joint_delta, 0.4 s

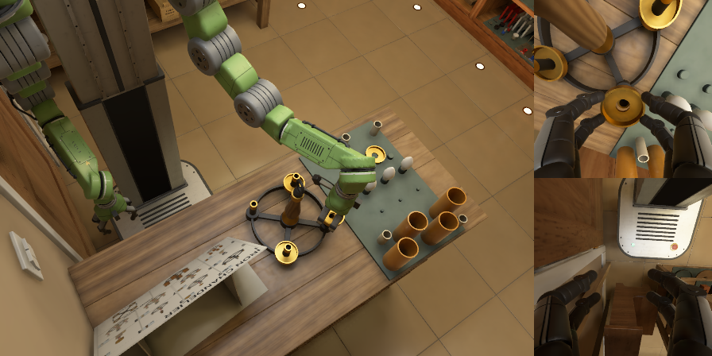R joints -9 -32 -7 104 158 76 73, 172 -185 702, 0 0 -100, -8 100 0, 70, tips 18 -43 147, 18 43 147, -18 43 147, -18 -43 147. L joints 16 20 32 52 133 130 52, 579 340 964, 0 0 -100, -43 90 0, 49, tips 19 32 146, 18 -33 146, -18 -34 146, -18 33 146. Torso joints 827. Base. Camera 834 -142 2029, -37 31 -88, 53 85 8

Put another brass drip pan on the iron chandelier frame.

R500500500500500500500501t500500500i500500500m500500500r500500500 L501496495504506491504485t499487497i500520495m500520495r500480495 B500500500
